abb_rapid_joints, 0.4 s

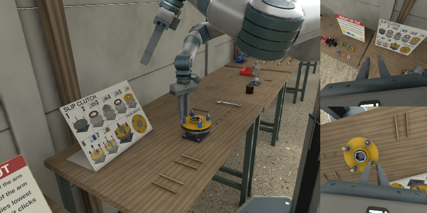R joints 71 20 -99 96 -110 77 -48, 558 -40 124, 1 0 -100, 79 61 1, 22. L joints 82 47 -64 113 -114 98 60, 674 265 466, 48 1 -88, 2 -100 0, 28. Torso joints 930. Base. Camera 544 1033 628, 11 -91 -39, -99 -10 -5
T_ROB_R: MoveAbsJ [71.4,20.0,-98.5,96.0,-110.1,77.5,-47.9], vmax, fine, tool0;
T_ROB_R: g_MoveTo 22.1;
T_ROB_L: MoveAbsJ [82.1,46.9,-64.1,113.0,-113.8,97.5,59.9], vmax, fine, tool0;
T_ROB_L: g_MoveTo 27.9;
Set_torso [929.7];
Set_base [0.0,0.0,0.0];

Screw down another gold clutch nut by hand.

T_ROB_R: MoveAbsJ [75.6,19.2,-104.4,95.6,-106.5,72.7,-103.9], vmax, fine, tool0;
